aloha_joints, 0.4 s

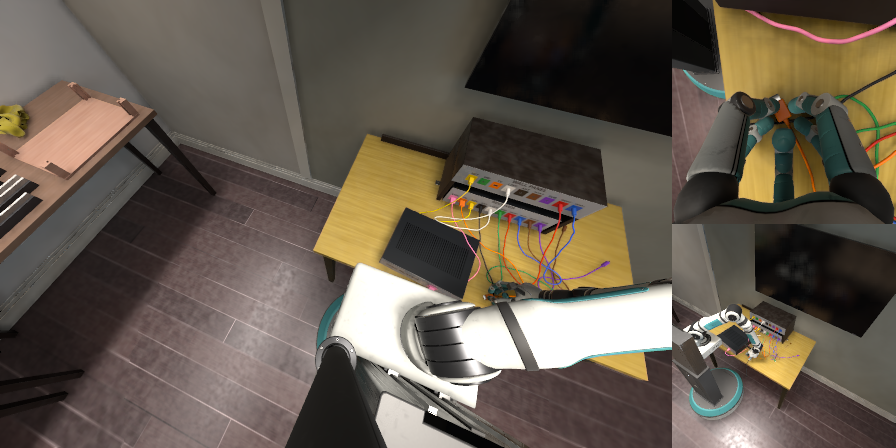R joints 58 48 112 21 40 -22, 310 -295 785, 3 39 -92, 57 -76 -30, 27, tips 0 -22 147, 21 -7 147, 13 17 146, 12 -17 93, -20 -7 146. Torso joints 714. Base. Camera -3 207 1638, 39 16 -91, 37 -93 0
[1.020, 0.845, 1.962, 0.371, 0.696, -0.377, 0.17, 0.000, -0.022, 0.147, 0.021, -0.007, 0.147, 0.013, 0.017, 0.146, 0.012, -0.017, 0.093, -0.020, -0.007, 0.146, 0.714, 0.000, 0.000, 0.000]

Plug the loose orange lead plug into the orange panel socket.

[1.010, 0.854, 1.916, 0.322, 0.772, -0.373, 0.17, 0.000, -0.022, 0.147, 0.021, -0.006, 0.147, 0.012, 0.017, 0.146, 0.012, -0.017, 0.094, -0.020, -0.007, 0.146, 0.713, 0.000, 0.000, 0.000]
